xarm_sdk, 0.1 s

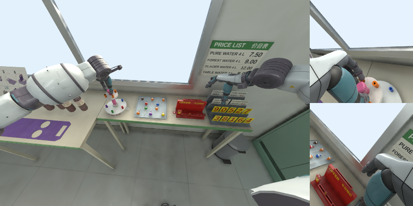R 569 -438 265, 10 1 -99, 98 15 10, 119, tips 21 -14 152, 30 130 154, 6 130 154. L 781 219 205, -1 -2 -100, -84 -54 2, 37, tips 21 -29 153, 30 -87 154, 6 -86 155. Base. Camera 174 -12 678, 67 -10 -74, -15 -99 0
right.set_servo_cartesian([569.0, -437.9, 264.6, 174.3, 0.0, 98.4])
right.set_gripper_position(850)
right.move_thumb(21.3, -13.6, 151.9)
right.move_index(29.9, 129.6, 153.6)
right.move_middle(5.8, 130.3, 154.5)
left.set_servo_cartesian([780.5, 218.7, 205.1, 179.1, -0.8, -57.6])
left.set_gripper_position(265)
left.move_thumb(21.5, -28.9, 153.4)
left.move_index(30.2, -86.5, 154.4)
left.move_middle(5.8, -86.4, 154.9)
base.move(0.0, 0.0, 0.0)

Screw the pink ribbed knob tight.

right.set_servo_cartesian([569.2, -437.7, 264.6, 174.2, 0.0, 98.4])
right.move_thumb(21.2, -13.5, 151.9)
right.move_index(30.0, 129.5, 153.6)
right.move_middle(5.7, 130.2, 154.5)
left.set_servo_cartesian([781.6, 219.8, 204.1, 179.6, 0.2, -32.6])
left.set_gripper_position(190)
left.move_thumb(21.4, -34.8, 153.3)
left.move_index(30.2, -83.0, 154.4)
left.move_middle(5.8, -80.4, 154.9)
